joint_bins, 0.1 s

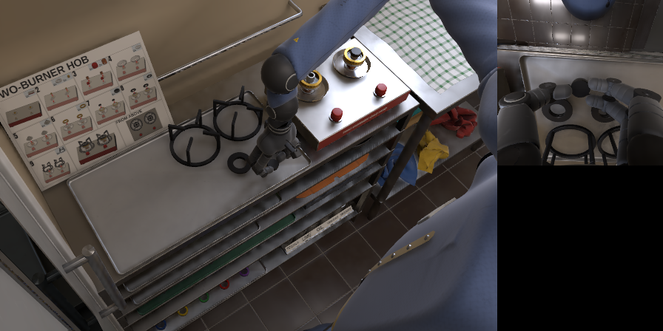R joints 93 37 -118 122 -66 -12 94, 579 -158 41, 0 0 -100, 19 98 0, 23, tips 0 -25 159, 15 22 160, -15 21 160. Torso joints 835. Base. Camera 143 457 1229, 34 -40 -85, -71 -70 4

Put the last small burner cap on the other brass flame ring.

133 130 128 130 127 132 128 14 128 128 128 128 128 128 128 128 128 127 128 128 128
